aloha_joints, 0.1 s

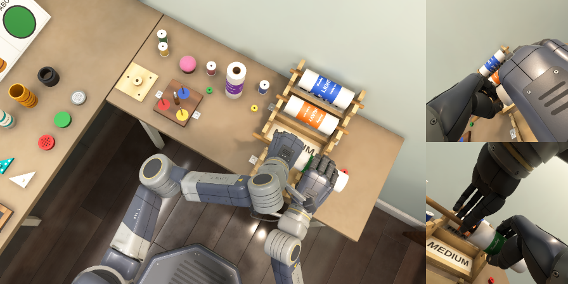R joints 7 41 -37 109 -20 -69 33, 604 -78 148, 75 -2 -67, 67 1 75, 43, tips 15 12 124, 20 70 125, 5 70 125, -12 71 122, -27 69 110. L joints 5 83 -55 81 30 -99 48, 598 2 145, 21 6 -98, -98 6 -20, 6, tips 15 -36 124, 20 -58 125, 4 -58 125, -12 -57 122, -27 -54 109. Torso joints 386. Base. Camera 316 65 1080, 22 12 -97, 50 -86 0
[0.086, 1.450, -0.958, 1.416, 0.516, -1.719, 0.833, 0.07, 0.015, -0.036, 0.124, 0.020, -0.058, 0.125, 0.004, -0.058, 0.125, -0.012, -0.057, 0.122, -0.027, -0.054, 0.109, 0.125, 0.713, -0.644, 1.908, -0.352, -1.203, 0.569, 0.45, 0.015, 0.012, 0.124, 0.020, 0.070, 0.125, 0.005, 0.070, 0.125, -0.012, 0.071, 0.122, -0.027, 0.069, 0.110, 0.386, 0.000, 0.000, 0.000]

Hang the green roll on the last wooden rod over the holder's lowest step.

[0.086, 1.451, -0.958, 1.416, 0.516, -1.720, 0.834, 0.00, 0.015, -0.049, 0.120, 0.020, -0.050, 0.123, 0.004, -0.054, 0.123, -0.012, -0.056, 0.121, -0.027, -0.055, 0.109, 0.125, 0.714, -0.643, 1.908, -0.352, -1.205, 0.569, 0.29, 0.014, 0.033, 0.121, 0.021, 0.060, 0.123, 0.004, 0.064, 0.124, -0.012, 0.069, 0.121, -0.027, 0.068, 0.109, 0.386, 0.000, 0.000, 0.000]
